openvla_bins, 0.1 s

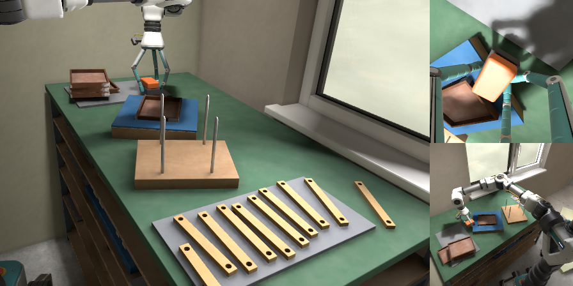R -226 -195 1333, -3 97 25, 83 -11 54, 37, tips 0 -40 198, 4 16 193, -5 16 193. Base. Camera 1290, 8 -89 -44

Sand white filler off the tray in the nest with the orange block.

128 131 123 128 128 128 31 128 128 128 128 128 128 128 128 128 128 128 128
